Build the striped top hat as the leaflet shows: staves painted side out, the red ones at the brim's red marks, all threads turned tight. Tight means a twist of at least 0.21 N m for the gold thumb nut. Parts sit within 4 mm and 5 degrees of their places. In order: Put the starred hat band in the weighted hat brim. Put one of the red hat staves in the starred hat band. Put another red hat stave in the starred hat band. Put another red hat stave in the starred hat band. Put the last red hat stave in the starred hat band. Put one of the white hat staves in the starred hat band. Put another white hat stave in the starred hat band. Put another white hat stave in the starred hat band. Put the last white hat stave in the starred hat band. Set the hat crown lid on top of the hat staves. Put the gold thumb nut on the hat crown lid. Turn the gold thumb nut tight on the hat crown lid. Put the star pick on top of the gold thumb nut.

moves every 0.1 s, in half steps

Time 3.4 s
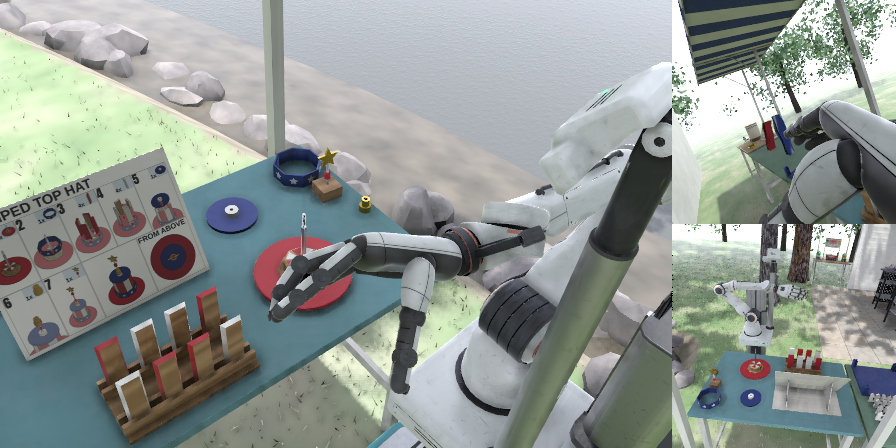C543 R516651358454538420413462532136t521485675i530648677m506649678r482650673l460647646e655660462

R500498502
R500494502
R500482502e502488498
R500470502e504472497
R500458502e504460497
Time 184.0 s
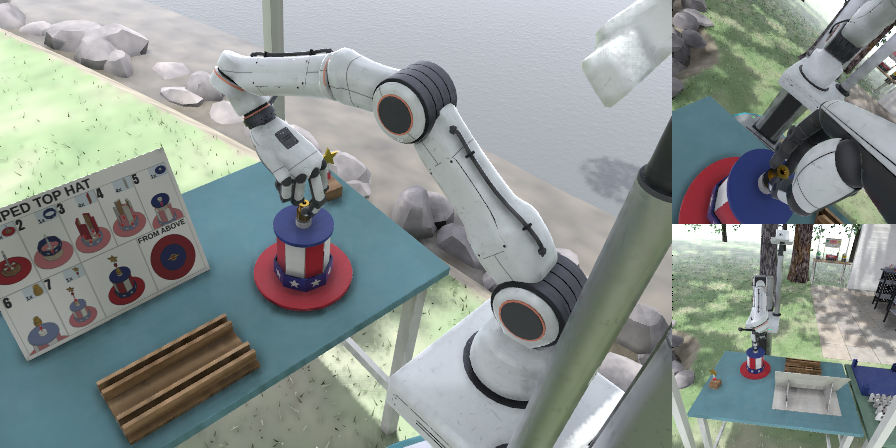C543 R499714493506600498570495429011t522550676i534581678m509584678r486561579l469560572e542622447

R501500504499582504500
R501500504499560504500i498492498m500490497
R498496502501538504500
R498494502501516506500
R498494502
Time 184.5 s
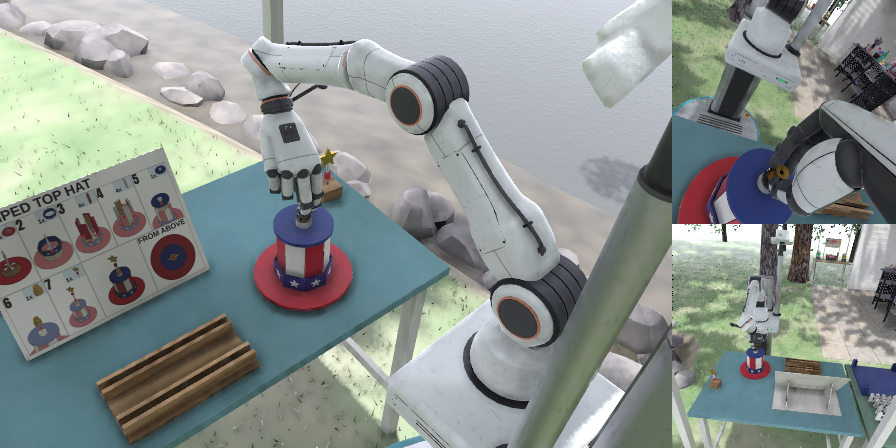C543 R499714493504600496536495407011t522550676i534581678m509583679r486561579l469560572e547622453

Rt501509497i498493497m500492496
Rt501507498
Rt500506499i499494498m500492497
Rt500507498m499491496
Rt500509498i498492498m499490496
R498494502t500508498i498493498m499491497
Rt500506498m500492497
Rt500505499i498494498m500493497
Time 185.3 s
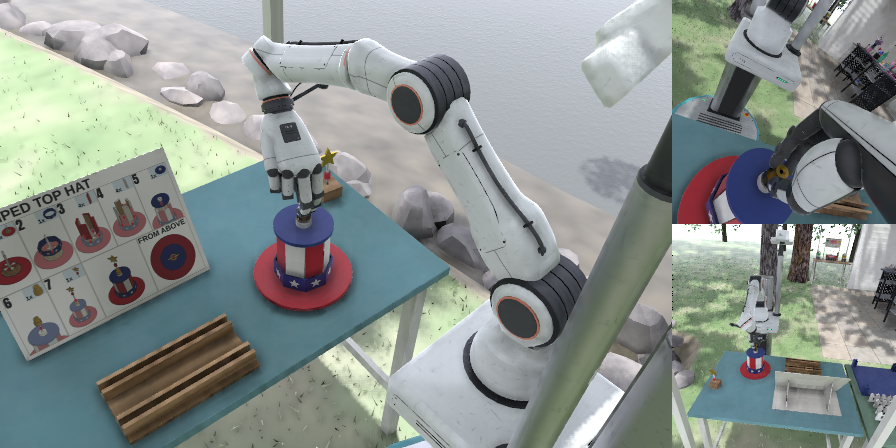C543 R499713493503600496537495407012t523550676i534581679m509584679r486561579l469560572e548622453

R498492502t499503499i498495498m500494497
R498488502t499502499i498496498r500500501l501499501
R498486502500490502500t499501499r500499502l501499502
R498488502500472502500m500494497r500499503
R496490501500448502500t500505499i499493498m500492497
R496490501500424500500t500509498i498490497m500490496r499500500
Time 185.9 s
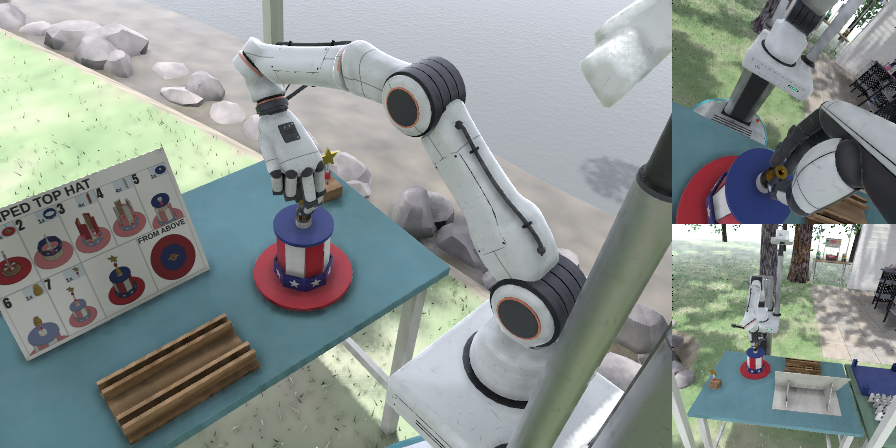C543 R498713493503600496555495417013t522549676i534583679m509584679r486560582l469559574e545622451

R498492500502406500500t500511497i498488496m499490495r499501498l500500499
R498492500502396500500
R498490500502388498500t500507498i498490497m499492496r500501498l500501498
R500490500502386498500t500506498i498491497m500493497
R500490500502388500500i498490497
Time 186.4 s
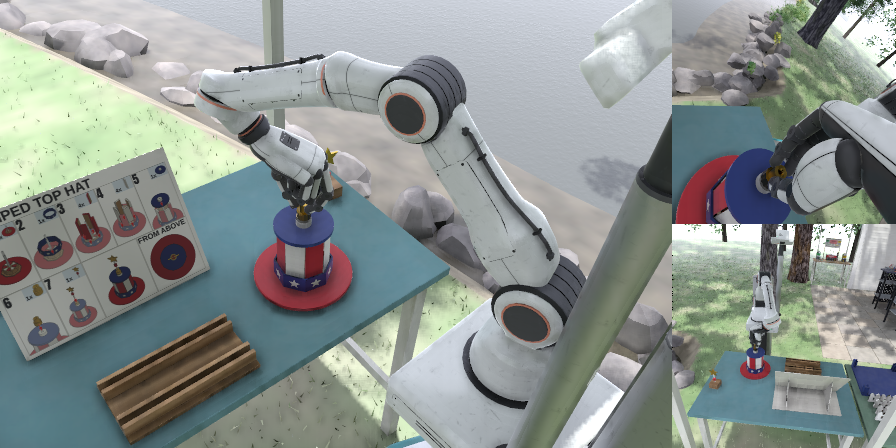C543 R498713492504600500600496498011t522550676i534583679m508583678r486561580l468560573e544613435

R500490500502388500500t500506499
R500490500502390500500i498491497
R500490500502392500500i498492497
R500490498500398500500t501506499i498494498m500495498
R500492498500400500500t501504498i499496498m500496498
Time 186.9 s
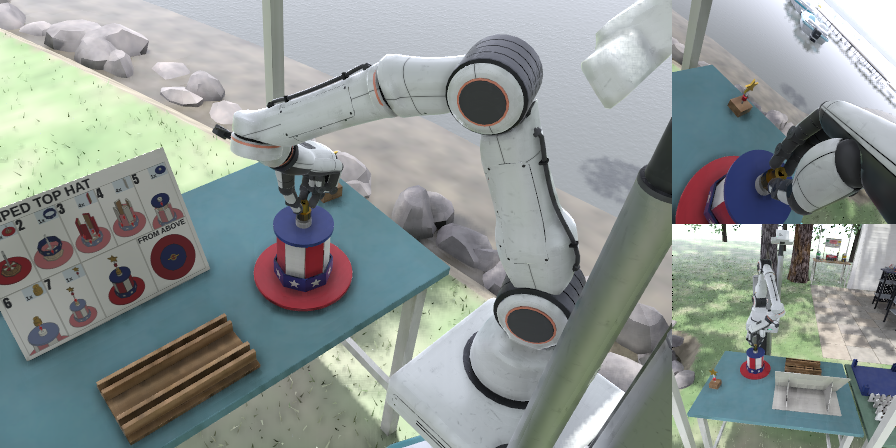C543 R499713492502600503554496584012t521548677i534581678m508582678r486561580l468560572e564597419

R502492498502404502500t501503499i499496499r500500501l501499501
R504492497502408502500t501503499i499497499m500497499r500499502l501498503
R504492497500414502500t501505499m500497499r500498504l501498504
R504492497501428504500t501509498i499495498m500496498r500499502l501499502
R504492499501450504500r500501499l501501499
